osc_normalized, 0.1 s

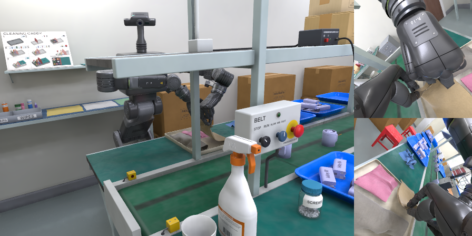R 536 48 126, 26 -1 -97, 5 100 0, 0, tips 14 34 126, 23 47 125, 9 50 127, -10 43 56, -22 42 51. L 621 42 129, 7 0 -100, -4 100 0, 0, tips 16 -31 124, 23 -45 124, 7 -45 124, -10 -43 56, -22 -42 51. Base. Camera 1482 -620 461, -83 49 -27, 51 86 -5

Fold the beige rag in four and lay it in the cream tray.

[0.000, -0.020, 0.013, 0.000, 0.000, 0.000, 1.00, 0.000, 0.000, 0.000, 0.000, 0.000, 0.000, 0.000, 0.000, 0.000, 0.000, 0.000, 0.000, 0.000, 0.000, 0.000, 0.000, -0.017, 0.013, 0.000, 0.000, 0.000, 1.00, 0.000, 0.000, 0.000, 0.000, 0.000, 0.000, 0.000, 0.000, 0.000, 0.000, 0.000, 0.000, 0.000, 0.000, 0.000, 0.000, 0.000, 0.000]
